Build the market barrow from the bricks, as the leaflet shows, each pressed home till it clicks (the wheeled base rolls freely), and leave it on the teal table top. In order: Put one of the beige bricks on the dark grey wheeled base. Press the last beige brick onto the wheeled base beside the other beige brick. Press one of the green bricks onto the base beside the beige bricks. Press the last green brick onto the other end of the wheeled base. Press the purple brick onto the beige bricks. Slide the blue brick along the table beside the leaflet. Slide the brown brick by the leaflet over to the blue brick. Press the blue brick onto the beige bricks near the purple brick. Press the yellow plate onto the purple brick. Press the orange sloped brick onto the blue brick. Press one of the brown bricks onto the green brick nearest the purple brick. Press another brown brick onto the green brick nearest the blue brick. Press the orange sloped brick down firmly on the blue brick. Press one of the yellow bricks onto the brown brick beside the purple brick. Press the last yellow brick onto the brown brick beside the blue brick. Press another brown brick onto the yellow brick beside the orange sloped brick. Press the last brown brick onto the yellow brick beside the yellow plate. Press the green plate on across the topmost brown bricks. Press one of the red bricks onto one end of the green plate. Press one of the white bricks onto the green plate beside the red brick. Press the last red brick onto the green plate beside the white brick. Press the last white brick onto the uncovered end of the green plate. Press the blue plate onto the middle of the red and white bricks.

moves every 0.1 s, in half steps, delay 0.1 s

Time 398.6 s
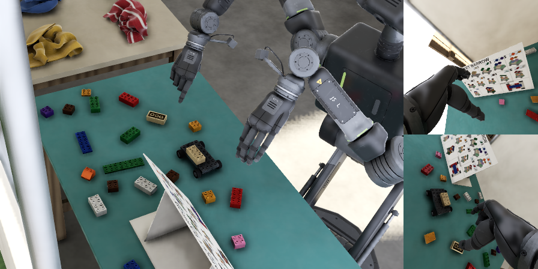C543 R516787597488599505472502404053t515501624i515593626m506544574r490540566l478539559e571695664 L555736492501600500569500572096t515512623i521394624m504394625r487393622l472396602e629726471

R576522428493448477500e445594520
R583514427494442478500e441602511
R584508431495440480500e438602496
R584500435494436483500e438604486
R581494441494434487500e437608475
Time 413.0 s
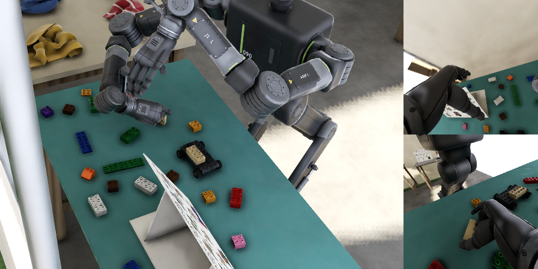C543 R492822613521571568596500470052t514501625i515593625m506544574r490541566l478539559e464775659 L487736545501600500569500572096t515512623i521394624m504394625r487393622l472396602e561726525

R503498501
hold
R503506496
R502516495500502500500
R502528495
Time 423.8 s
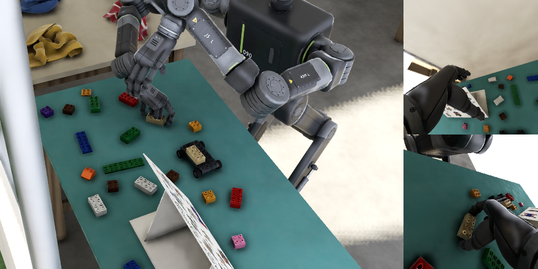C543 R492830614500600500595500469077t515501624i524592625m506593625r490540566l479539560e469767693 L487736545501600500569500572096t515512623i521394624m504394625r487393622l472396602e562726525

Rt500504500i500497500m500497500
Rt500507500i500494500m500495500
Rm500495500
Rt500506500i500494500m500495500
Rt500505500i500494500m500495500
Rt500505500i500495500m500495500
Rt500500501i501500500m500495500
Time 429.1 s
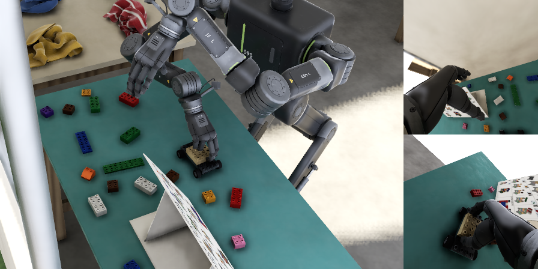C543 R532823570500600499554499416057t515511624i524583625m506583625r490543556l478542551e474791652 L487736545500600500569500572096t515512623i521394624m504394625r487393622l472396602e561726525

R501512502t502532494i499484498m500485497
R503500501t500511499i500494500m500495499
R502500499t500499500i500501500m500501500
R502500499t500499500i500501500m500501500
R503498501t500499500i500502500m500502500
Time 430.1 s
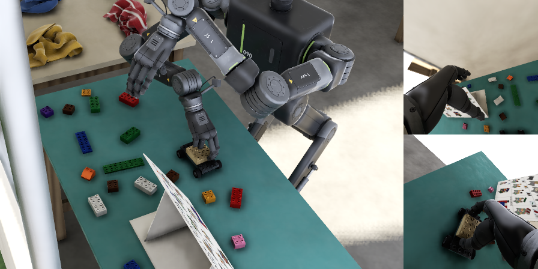C543 R532820570500600500554500416070t515504624i524589625m506589625r490542557l478540552e473790651 L487736545501600500569500572096t515512623i521394624m504394625r487393622l472396602e561726525

R428468530500544500500m500502500r500499503
R411488536500554500500r500500502l500500503
R403504538500558500500r500500502
R403510538500558500500r500500502l500500502
R402514536501560502500t500501500r500500502
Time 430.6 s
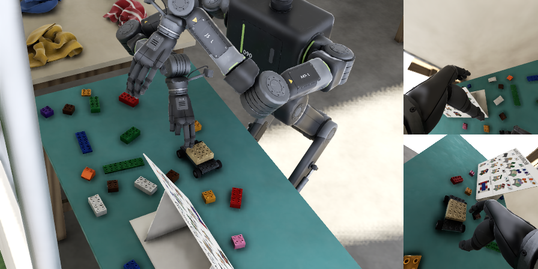C543 R513814577501600500519499402078t515500624i524593625m506593625r490541563l478539558e470785666 L487736545501600500569500572096t515512623i521394624m504394625r487393622l472396602e561726525

R405514537501560502500r500500502
R402514536501560502500
R403514538501558502500r500499501
R406514536500556500500r500499501
R414512533500552500500e501478535
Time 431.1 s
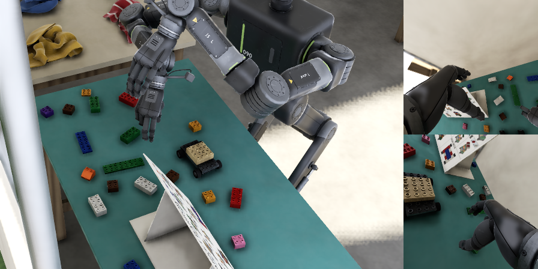C543 R488817586500600500468500405077t515501624i524593625m506593625r490541565l478539559e471780684 L487736545501600500569500572096t515512623i521394624m504394625r487393622l472396602e562726525

R431508527501542502500
R448506521501532502500
R472502511501518502500
R491500504501508502500
hold
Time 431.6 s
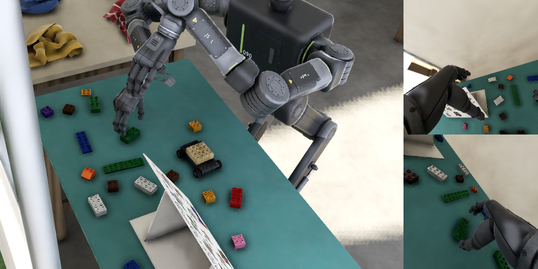C543 R472820593500600500439500421077t515501624i524593625m506593625r490540566l478539559e471776690 L487736545501600500569500572096t515512623i521394624m504394625r487393622l472396602e561726525

R504498500500500500500
hold
R502498499
R502506499
R502520499
R503534501
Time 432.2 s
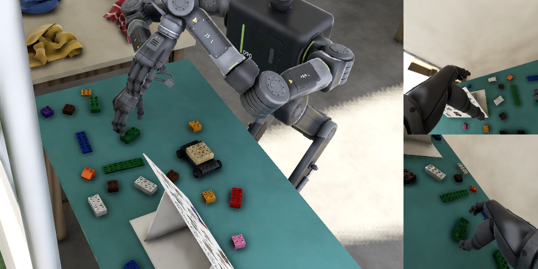C543 R472820592500600500438500421077t515501624i524593625m506593625r490540566l478539559e472776690 L487736545501600500569500572096t515512623i521394624m504394625r487393622l472396602e561726525

R503540501
R503538501
R502530499
R502516499
hold
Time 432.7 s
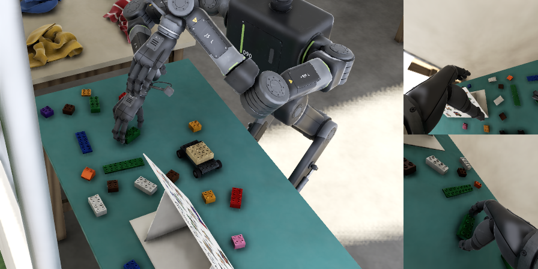C543 R472830593500600500438500421077t515501624i524593625m506593625r490540566l478539559e474780690 L487736545501600500569500572096t515512623i521394624m504394625r487393622l472396602e561727525

hold
hold
Rt500507500i500495500m500495500
hold
Rt500506500i500495500m500495500
Rt500506500i500495500m500495500
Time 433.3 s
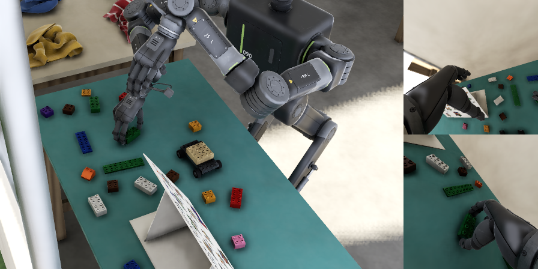C543 R472830592500600500438500421068t515506624i524589625m506590625r490540566l478539559e474780690 L487736545501600500569500572096t515512623i521394624m504394625r487393622l472396602e561726525

Ri500495500m500495500
Rt499505500i500495500m500495500
Rt500505500i500498500m500499500
Rt501515499i499494500m500495499r500500498l501500499
Rt502524497i499490499m500491498r500500497l501500497
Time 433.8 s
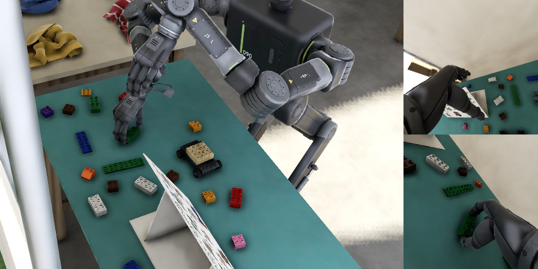C543 R472830592500600500438500421060t515509624i524585625m506585625r490540566l478539559e474780690 L487736545501600500569500572096t515512623i521394624m504394625r487393622l472396602e561726525

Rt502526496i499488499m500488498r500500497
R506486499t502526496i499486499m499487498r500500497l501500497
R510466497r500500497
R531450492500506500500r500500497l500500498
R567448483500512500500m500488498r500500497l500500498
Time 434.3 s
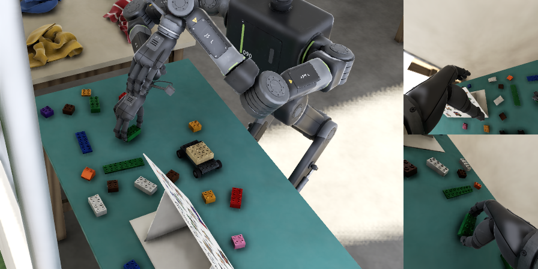C543 R473827592500600500438500422058t515511624i524584625m506584625r490540561l479539555e473780690 L487736545501600500569500572096t515512623i521394624m504394625r487393622l472396602e561727525

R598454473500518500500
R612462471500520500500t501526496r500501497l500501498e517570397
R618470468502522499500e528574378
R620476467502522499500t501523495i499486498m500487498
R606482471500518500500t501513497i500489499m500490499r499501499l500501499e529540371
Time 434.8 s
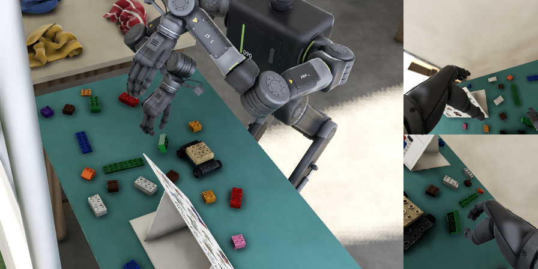C543 R497817586501600500426500432023t516535621i523572624m506573623r490541557l479540552e476793671 L487736545501600500569500572096t515512623i521394624m504394625r487393622l472396602e562726525

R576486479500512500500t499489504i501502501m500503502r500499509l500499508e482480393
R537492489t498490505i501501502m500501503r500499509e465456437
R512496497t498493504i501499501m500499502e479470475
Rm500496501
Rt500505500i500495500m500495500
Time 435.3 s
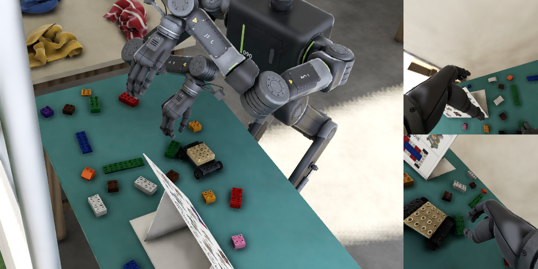C543 R510815582501600499421500438021t515531625i524566625m506568625r490540566l479539560e476793649 L487736545501600500569499572096t515512623i521394624m504394625r487393622l472396602e561726525

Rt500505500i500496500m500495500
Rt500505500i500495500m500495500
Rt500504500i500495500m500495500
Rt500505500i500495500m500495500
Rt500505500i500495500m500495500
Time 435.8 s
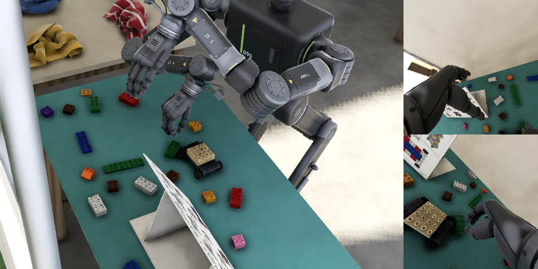C543 R510815582501600499422500438007t515538625i524559625m506561625r490540566l479539560e476793650 L487736545501600500569500572096t515512623i521394624m504394625r487393622l472396602e561726525

Rt500505500i500495500m500495500
Rt500496500i500501500m500499500
R501502497500488500500t500489500i500508500m500506500
R499506494501474502500t500483500i500514500m500513500
R496508491501460502500t500482500i500517500m500516500
